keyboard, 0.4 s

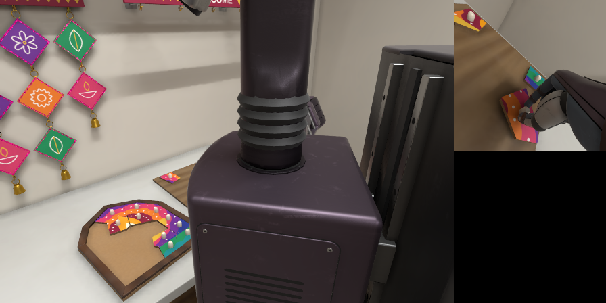R 231 461 1011, 3 100 3, 76 -4 65, 3, tips 13 28 104, 13 50 105, 5 37 61, -8 34 54, -18 33 49. Base. Camera 1255, -1 40 91, 100 3 0

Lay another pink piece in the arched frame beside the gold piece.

> r26 x3
